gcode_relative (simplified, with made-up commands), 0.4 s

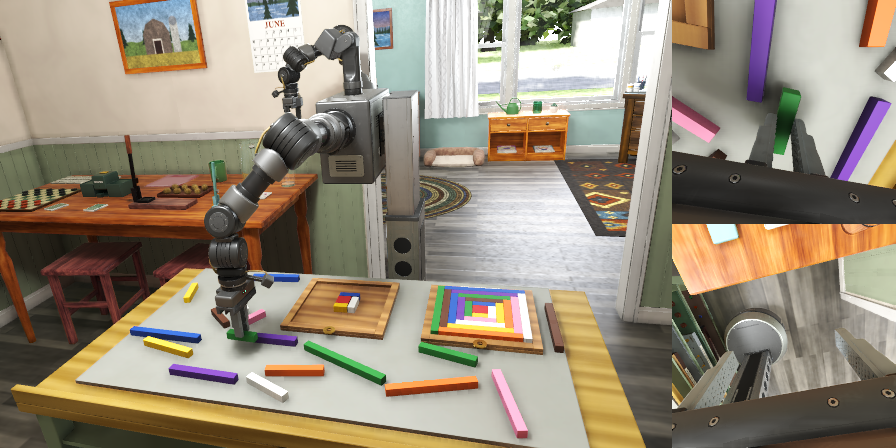R 413 -350 398, 0 0 -100, 0 -100 0, 110. L 187 737 70, 0 1 -100, 5 100 1, 18. Base. Camera -364 1639 711, 28 -89 -35, -96 -27 -8

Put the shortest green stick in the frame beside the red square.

T2 G91 G1 X-32.3 Y-44.8 Z2.6 A0.1 B-0.1 C-17.2 S8.3
